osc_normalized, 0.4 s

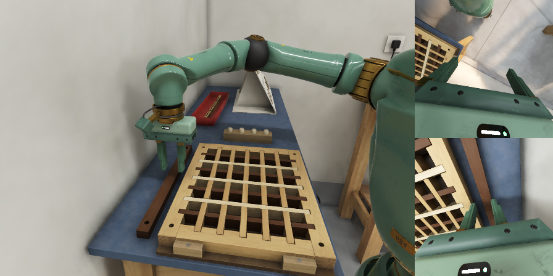R 635 -209 47, 0 0 -100, 92 -39 0, 33. L 356 206 221, 0 0 -100, 0 100 0, 110. Base. Camera 644 323 361, -16 -89 -42, -98 17 0

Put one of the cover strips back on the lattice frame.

[0.024, -0.027, -0.070, 0.001, 0.001, 0.076, 0.40, 0.000, 0.000, 0.000, 0.000, 0.000, 0.000, -1.00, 0.000, 0.000, 0.000]
